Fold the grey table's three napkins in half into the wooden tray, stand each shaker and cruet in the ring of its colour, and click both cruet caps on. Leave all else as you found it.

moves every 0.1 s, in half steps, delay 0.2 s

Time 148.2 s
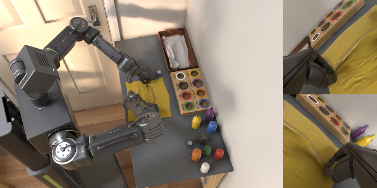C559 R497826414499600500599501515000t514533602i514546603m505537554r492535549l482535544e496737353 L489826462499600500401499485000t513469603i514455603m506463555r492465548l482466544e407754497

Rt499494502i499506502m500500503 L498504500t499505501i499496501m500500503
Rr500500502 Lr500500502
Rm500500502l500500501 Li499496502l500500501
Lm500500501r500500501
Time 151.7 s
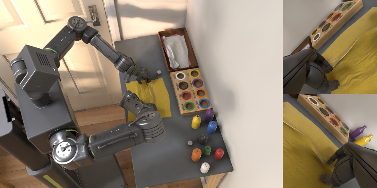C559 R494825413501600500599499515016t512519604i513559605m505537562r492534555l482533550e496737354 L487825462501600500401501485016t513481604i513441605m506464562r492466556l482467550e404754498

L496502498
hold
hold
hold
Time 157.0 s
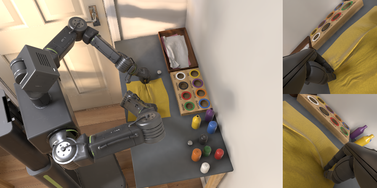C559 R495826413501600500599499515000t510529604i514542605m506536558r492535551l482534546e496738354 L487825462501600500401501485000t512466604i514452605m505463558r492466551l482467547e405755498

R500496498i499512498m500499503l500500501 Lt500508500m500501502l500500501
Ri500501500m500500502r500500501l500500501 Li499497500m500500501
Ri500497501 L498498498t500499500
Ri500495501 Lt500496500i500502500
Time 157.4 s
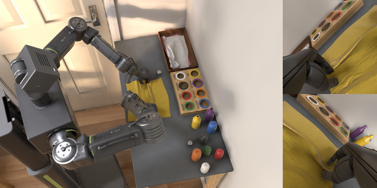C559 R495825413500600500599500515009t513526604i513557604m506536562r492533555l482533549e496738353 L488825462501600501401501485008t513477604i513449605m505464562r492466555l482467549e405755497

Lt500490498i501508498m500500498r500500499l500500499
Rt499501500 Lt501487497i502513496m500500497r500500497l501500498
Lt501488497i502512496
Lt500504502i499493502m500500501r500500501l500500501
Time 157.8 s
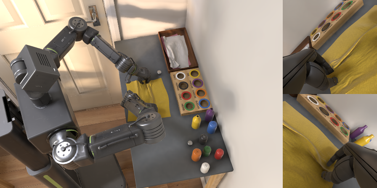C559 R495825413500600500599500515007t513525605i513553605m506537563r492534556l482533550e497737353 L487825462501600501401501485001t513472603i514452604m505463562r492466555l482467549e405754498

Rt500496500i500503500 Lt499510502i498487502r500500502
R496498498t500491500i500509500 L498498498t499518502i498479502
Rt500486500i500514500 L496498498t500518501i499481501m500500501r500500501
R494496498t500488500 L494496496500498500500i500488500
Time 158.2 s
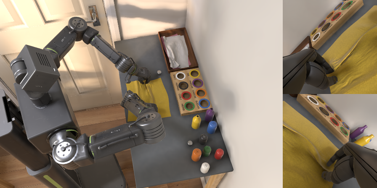C559 R495825413500600500599500515008t512525605i513554605m506537563r492534556l482533550e497737353 L487825462501600501401501485006t513474604i513448605m505463562r492466555l482467549e405754498

R492496497 L492494495t500506500
R490496499 L492494495
R490498499 L492496495
R490498499 L492496495
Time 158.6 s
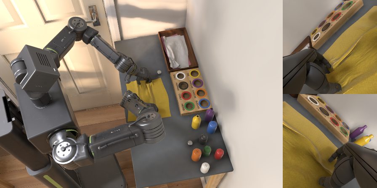C559 R494825413500600500599500515027t512512605i513567605m506537563r492534556l482533550e496737353 L487825462501600500401501484028t513489605i513433605m505463562r492466555l482467550e404754498

R490498497 L492498495
R490498497 L492498495
R490498497502498498500 L492498495
R490500497
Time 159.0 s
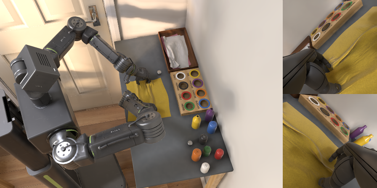C559 R493824413500600500599500515028t512511605i513567605m506537563r492534556l482533550e496737354 L486825462500600500401501484029t512489605i513432605m505463562r492466555l482467550e404754498

R492502497 L494500496
R494502498500500500500
R494502498 L496502498
hold
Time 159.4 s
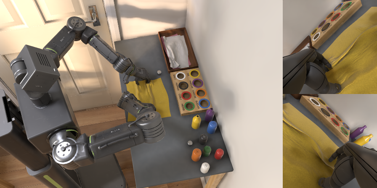C559 R492825413501600501599499516028t512511605i513567605m506537563r492534556l482533550e496738354 L485825461501600501401501484029t512489605i513432605m505463562r492466555l482467550e403754498

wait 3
R500500498 L498500498
R500502498 L498502498
R500504498 L498504498
R498504498 L498504498
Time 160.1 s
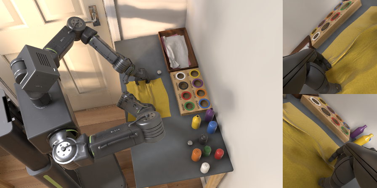C559 R491825413500600500599500516028t512511605i513567605m506537563r492534556l482533550e496738354 L485825461500600501401501484029t512489605i513432605m505463562r492466555l482467550e403755498

R498504498 L498504496
R498506498
hold
hold
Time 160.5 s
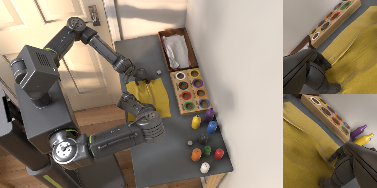C559 R491825413500600500599500516028t512511605i513567605m506537563r492534556l482533550e496739354 L484825461500600501401501484028t512489605i513432605m505463562r492466555l482467550e403755498

R500504498 L500504500t501501499
Rt501499500 Lt502501499
hold
R498504498
hold
Lt502500501
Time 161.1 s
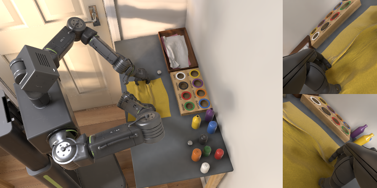C559 R491826413500600500599500516028t512511604i513567605m506537563r492534556l482533550e496739354 L485826461501600501401501484029t512489604i513433605m505463562r492466555l482467550e403755498

Rt501503500i500498500 Lt501497501i500502501
Rt501505500i500495500 L498504498500500502500t501495501i500505501
Rt500505500 L498504498i500505500
Lt500495500i500506500
Rt500505500i500495500 Lt500495500i500507500
hold
Rt501500500i500495500 L498504500t500495500i500502500
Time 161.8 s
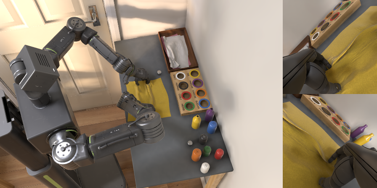C559 R491826413500600500599500516026t512512604i512565605m506537563r492534556l482533550e496739354 L485825461500600500401500484027t512488605i512434606m505463562r492466555l482467550e403755498

Lt501495500i501501499
Ri500495500 Lt501494500
R498502498i500494500
L498502498500500500500t500494500
R498504498i500493500 L500504498t500493499
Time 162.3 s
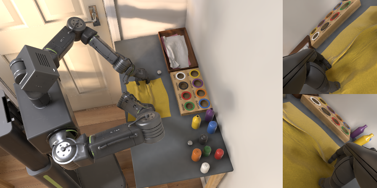C559 R491825413501600501599499516027t512511604i512563606m506537563r492534556l482533550e496739354 L484825461500600500401500484023t513484605i513435605m505463562r492466555l482467550e403755498

Ri501492499
Rt500501500i501496499 L500502500t501494499i500502500
Rt500507499i502490498m500500499r500500499 Lt501489498i500508499m500500499r500500499l501500499
Rt500513499i502485497m500500497r500500497l500500498 Lt501483496i501514498m500500497r500500497l501500498
Rt501517498i502483496 L500504500t501483495i501514497
Rm500500497l501500498 Lt501487496i501511497m500500497l500500498
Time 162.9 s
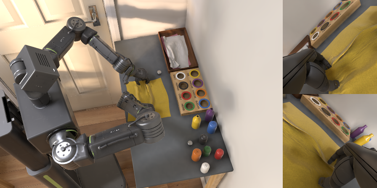C559 R491826414501600501599499516022t513512604i513558605m506537562r492534555l482533550e496739354 L484825461500600500401500484015t513479604i513439605m505463562r492466555l482467549e403755498

Rt501515497i501492498m500500497r500500498l501501498 Lt501493498i501507498m500500497r500500498l500500498
Rt501512497i501495499r500500498 Lr500500498
R500504496t501509498i501495499m500500497r500500498l500500498 L500502498t500496500i500504500m500500497r500500498l500500498
Rt500507499i500496499r500500498l500500498 Lt500495499i500505499r500500498
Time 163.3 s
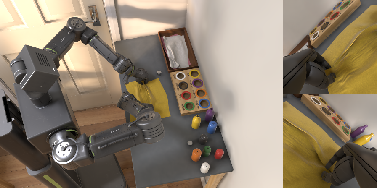C559 R491826413500600500599500516000t513526603i515542602m506537558r492534552l483533547e496739354 L484826461500600500401500484000t514464601i514451602m506463558r492466552l482467547e403755498

Ri500495499m500500497r500500498 L498504498m500500498r500500498l500499498
Rt500507498i501494498r500500498l500500498 L498504498t500493498i501506498m500500498r500500498
R500504498t500508498i501493498m500500498r500501498 Lr500499498l500499498
Rt500509497i501492497m500501498l500501498 Li501507498m500499498
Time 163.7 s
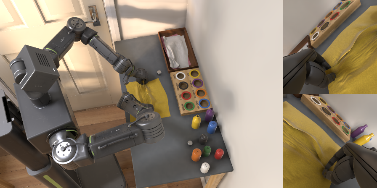C559 R491826413500600501599499516000t514529603i515541602m506537555r492534550l482534545e496739354 L485826461501600500401501484000t514464601i514451603m506463555r492467549l482466545e403755498

Ll500499499
Rt500510497r499501499 Lr499499499
Lt500493498i501508498
Lr499499499
Ri501492497r500501499 Lr500499499
Lt501492497i502509497
Rt500511497 Lt501491497r500499500
R498504498i502491497
Li501509497
Rt501512496i502490496
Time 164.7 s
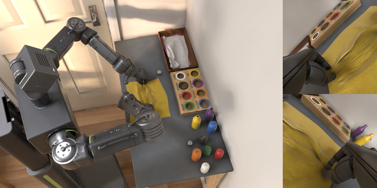C559 R491826413501600501599499516000t514529603i515541603m506538553r492536547l482535543e496739354 L484826461501600500401501484000t514463602i514451604m506462553r492464547l482465543e403755498

Ri500490495
hold
Ri497491496
R500500498t500511496i498492496m500500501r500500501
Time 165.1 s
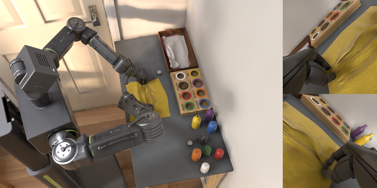C559 R491826413501600501599499516000t514529604i519539604m506538553r492536547l482535543e496739354 L484826461501600500401501484000t514463603i513451604m506462553r491464547l482465543e403755498

R500502498t500505499i498500500m500499504r500499503l501499503
R500502496t501499500i498509501m500499507r500498507l501498506
R498500496t501496501i498512501m499501506r500499505 Li502510497
R498498496i498513501m499500505
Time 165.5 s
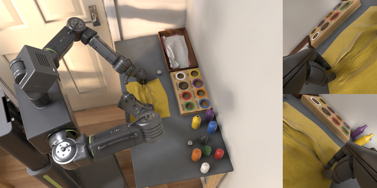C559 R491826414500600501599499516000t511530603i515540604m506537554r492536548l482534543e496739354 L484826461501600500401501484000t514463603i513451604m506462553r491464547l482465543e403755498

Ri498512501m500500502r500500502l500500502 Lt501490496
R500496498i498509501m500500501
Ri499502501m500500501 Li501510496
Rt501504499i501497499r500500501
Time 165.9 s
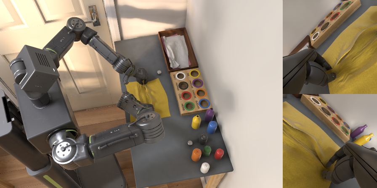C559 R491825413500600500599500516006t512526604i513553605m505537561r492534553l483533549e496739354 L485826461501600500401501484000t514464603i514452604m506462553r491464547l482465543e403755498

Rt501509498i502490498m500499499r500500499l500500499
Rt500500501i500497500m500500501r500500501l500500501
Rt500501500i500498500l500501500
Rt500505498i500494498m500500499r500500499l500501499
